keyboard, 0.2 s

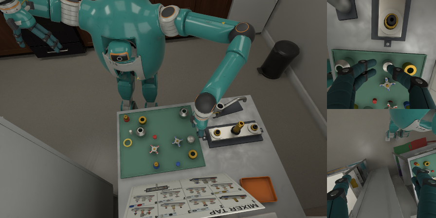R -484 489 572, 0 100 0, 99 0 -13, 126, tips 0 -75 146, 12 74 147, -12 74 147. L 145 781 349, 3 100 4, 14 3 -99, 21, tips 0 20 145, 12 -18 147, -12 -19 147. Base. Camera 877, -1 86 50, 100 1 0

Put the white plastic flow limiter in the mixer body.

L> a44 f2 w2 x1
